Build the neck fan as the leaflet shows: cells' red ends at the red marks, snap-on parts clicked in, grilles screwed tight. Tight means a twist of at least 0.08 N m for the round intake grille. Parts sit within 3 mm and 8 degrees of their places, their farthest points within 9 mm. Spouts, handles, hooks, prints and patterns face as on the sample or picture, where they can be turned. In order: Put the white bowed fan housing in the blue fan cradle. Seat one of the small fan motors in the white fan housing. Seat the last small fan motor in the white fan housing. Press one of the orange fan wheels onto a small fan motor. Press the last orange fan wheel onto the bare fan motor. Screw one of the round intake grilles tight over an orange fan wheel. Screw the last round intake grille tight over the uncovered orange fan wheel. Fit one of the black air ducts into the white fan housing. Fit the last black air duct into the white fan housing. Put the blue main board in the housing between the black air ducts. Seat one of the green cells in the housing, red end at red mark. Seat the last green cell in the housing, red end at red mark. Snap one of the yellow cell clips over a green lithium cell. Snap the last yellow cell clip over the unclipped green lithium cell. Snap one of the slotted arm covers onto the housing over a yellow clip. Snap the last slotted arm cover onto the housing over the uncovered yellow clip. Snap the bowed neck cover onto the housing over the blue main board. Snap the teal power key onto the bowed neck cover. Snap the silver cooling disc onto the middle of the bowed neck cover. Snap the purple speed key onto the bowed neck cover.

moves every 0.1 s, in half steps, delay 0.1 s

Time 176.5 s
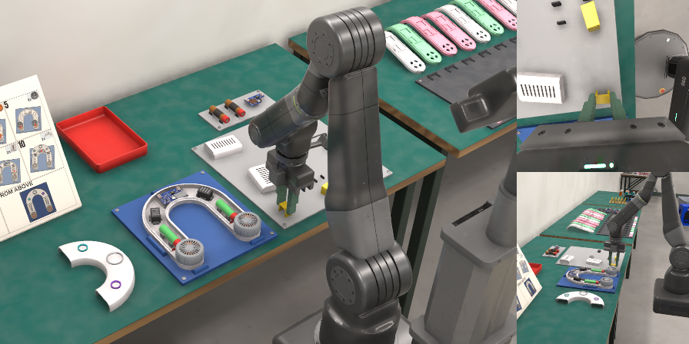C538 R533804611500600500558500418025e545669561

R490450497500472500500
R476444496500442500500
R459452493500424500500
R445468491500416500500
R437484489500412500500
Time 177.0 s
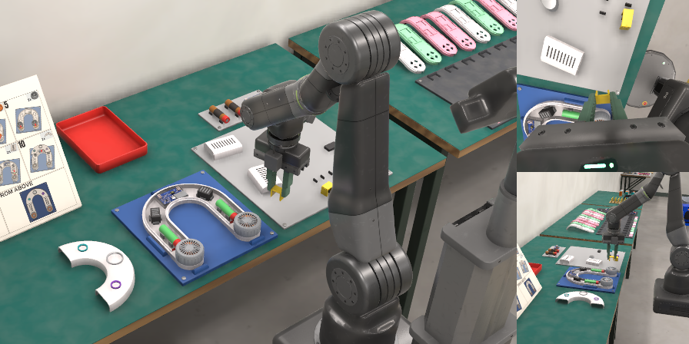C538 R526792611500600500587500452025e549666552

R435492490500412500500
R435498492500412500500
R435504492500412502500
R437512491500414502500
R441520491500420500500
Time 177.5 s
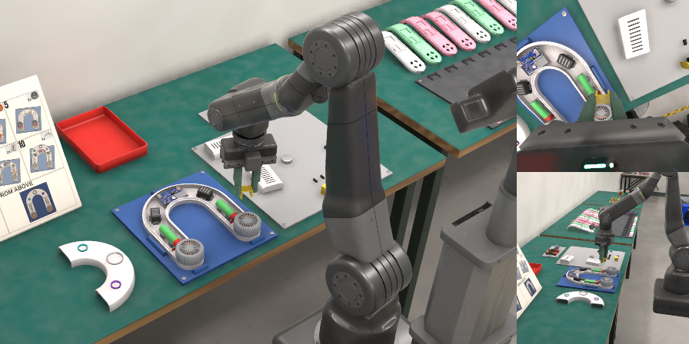C538 R508791608500600500595500532025e543667551

R459524493500446500500
R480524496500476500500
R494516499
hold
R502500500500500502500
